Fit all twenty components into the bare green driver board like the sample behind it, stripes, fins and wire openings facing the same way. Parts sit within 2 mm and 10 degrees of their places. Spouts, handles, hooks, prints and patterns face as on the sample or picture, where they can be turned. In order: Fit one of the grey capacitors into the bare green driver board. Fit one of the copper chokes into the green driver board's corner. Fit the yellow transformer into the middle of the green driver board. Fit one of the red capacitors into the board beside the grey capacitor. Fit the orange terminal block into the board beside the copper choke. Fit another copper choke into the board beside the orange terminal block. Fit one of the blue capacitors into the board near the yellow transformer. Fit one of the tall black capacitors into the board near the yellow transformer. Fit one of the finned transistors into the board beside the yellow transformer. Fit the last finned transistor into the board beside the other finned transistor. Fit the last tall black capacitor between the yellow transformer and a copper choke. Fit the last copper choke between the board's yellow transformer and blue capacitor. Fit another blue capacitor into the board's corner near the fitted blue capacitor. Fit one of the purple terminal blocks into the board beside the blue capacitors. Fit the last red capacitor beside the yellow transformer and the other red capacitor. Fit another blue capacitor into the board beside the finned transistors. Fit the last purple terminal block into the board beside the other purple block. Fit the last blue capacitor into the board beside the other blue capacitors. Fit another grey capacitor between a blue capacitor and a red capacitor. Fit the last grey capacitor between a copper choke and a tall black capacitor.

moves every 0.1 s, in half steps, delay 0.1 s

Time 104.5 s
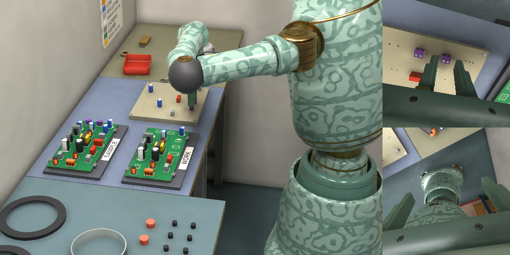C531 R539675748501600500538500592110e581636805 L498742679499600500483500401027e495683606

hold
hold
L502508500500502500500
L502518500
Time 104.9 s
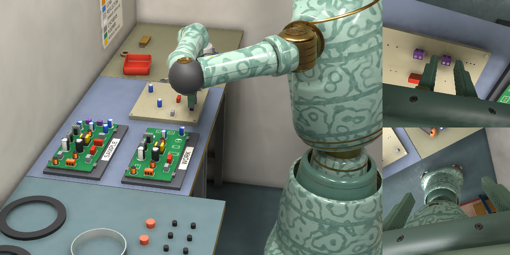C531 R539675748501600500538500592110e581636805 L498743679499600501482500402027e495684606

L500518500500502500500
L500514500
hold
hold
